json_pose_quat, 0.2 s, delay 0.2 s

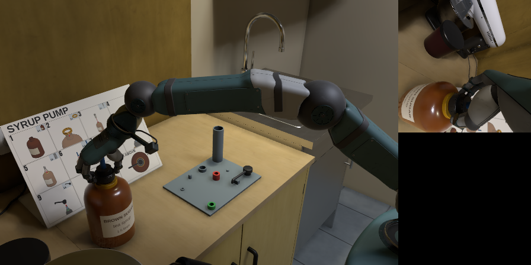R 657 423 997, 31 -23 -92, 42 91 -8, 40, tips 15 17 124, 25 73 125, 6 72 124. Camera -4 781 1500, 61 -64 -48, -72 -69 0
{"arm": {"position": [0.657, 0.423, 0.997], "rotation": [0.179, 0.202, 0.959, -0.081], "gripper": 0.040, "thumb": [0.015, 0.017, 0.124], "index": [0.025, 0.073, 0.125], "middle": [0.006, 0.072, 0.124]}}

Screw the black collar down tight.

{"arm": {"position": [0.660, 0.423, 0.995], "rotation": [0.015, 0.416, 0.907, -0.057], "gripper": 0.025, "thumb": [0.018, 0.044, 0.118], "index": [0.023, 0.060, 0.122], "middle": [0.005, 0.063, 0.122]}}
